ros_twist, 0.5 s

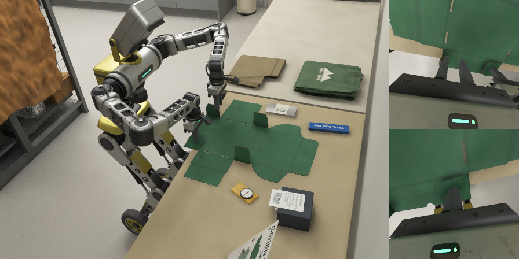R 370 -68 830, 0 -1 -100, 3 -100 1, 0. L 409 102 910, 0 -1 -100, 3 -100 1, 25. Base. Camera 1005 -1095 1889, -40 65 -64, 89 45 -10

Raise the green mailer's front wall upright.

right_twist: {linear: {x: -0.047, y: -0.012, z: 0.115}, angular: {x: 0.00, y: 0.00, z: 0.00}}
right_gripper: {position: 0.000}
left_twist: {linear: {x: 0.142, y: 0.052, z: -0.094}, angular: {x: 0.01, y: 0.00, z: 0.00}}
left_gripper: {position: 0.110}
cmd_vel: {linear: {x: 0.000, y: 0.000}, angular: {z: 0.000}}
